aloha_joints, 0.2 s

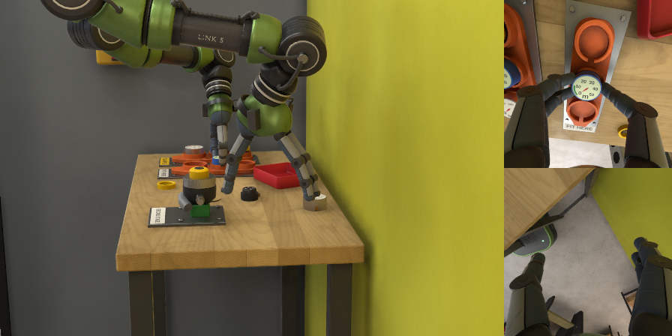R joints -16 43 37 18 -113 29, 616 -37 139, 6 1 -100, 98 -20 6, 126, tips 0 -75 146, 12 74 147, -12 74 147. L joints 59 18 62 31 -102 53, 357 576 40, 0 4 -100, 38 -93 -4, 34, tips 0 25 144, 12 -25 145, -12 -26 145. Torso joints 815. Base. Camera 911 -1303 481, -24 94 -23, 97 25 -1
[1.028, 0.318, 1.074, 0.539, -1.787, 0.932, 0.27, 0.000, 0.025, 0.144, 0.012, -0.025, 0.145, -0.012, -0.026, 0.145, -0.279, 0.752, 0.654, 0.320, -1.966, 0.505, 1.00, 0.000, -0.075, 0.146, 0.012, 0.074, 0.147, -0.012, 0.074, 0.147, 0.815, 0.000, 0.000, 0.000]

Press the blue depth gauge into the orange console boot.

[1.032, 0.315, 1.092, 0.549, -1.812, 0.939, 0.15, 0.000, 0.003, 0.135, 0.012, -0.007, 0.140, -0.012, -0.008, 0.140, -0.279, 0.750, 0.661, 0.321, -1.972, 0.508, 1.00, 0.000, -0.075, 0.146, 0.012, 0.074, 0.147, -0.012, 0.074, 0.147, 0.814, 0.000, 0.000, 0.000]
